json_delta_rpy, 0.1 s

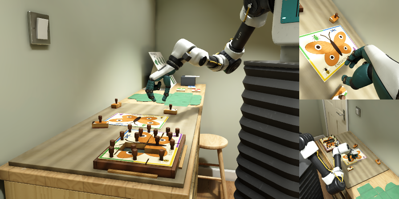R 347 -358 87, 0 0 -100, 95 -30 0, 26, tips 15 27 124, 24 67 126, 6 68 125, -10 41 66, -21 39 60. Base. Camera 840 545 277, -44 -88 -19, -90 44 1

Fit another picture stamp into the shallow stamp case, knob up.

{"arm": {"position": {"x": -15.7, "y": -2.5, "z": -0.9}, "rotation": {"roll": -0.2, "pitch": 0.1, "yaw": -5.4}}}
